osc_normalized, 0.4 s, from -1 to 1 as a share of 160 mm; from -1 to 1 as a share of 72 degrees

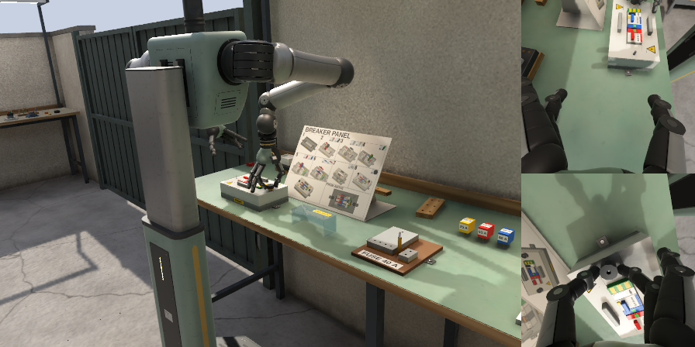R 306 -27 88, -1 -1 -100, -89 45 0, 24, tips 0 -21 145, 23 77 145, 0 21 147, -23 79 144. L 399 337 154, -2 -69 -73, -100 5 -2, 123, tips 0 71 145, 23 -103 129, 0 -70 147, -23 -102 129. Base. Camera -753 -1122 603, 65 70 -29, 72 -69 -6

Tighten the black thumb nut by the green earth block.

[0.000, 0.001, 0.004, 0.002, 0.004, 0.555, 0.45, 0.000, -0.045, 0.002, 0.000, 0.047, -0.025, 0.000, 0.044, 0.001, 0.000, 0.044, -0.024, 0.000, 0.000, 0.000, 0.000, 0.000, 0.000, -0.95, 0.000, 0.000, 0.000, 0.000, 0.000, 0.000, 0.000, 0.000, 0.000, 0.000, 0.000, 0.000, 0.000, 0.000, 0.000]
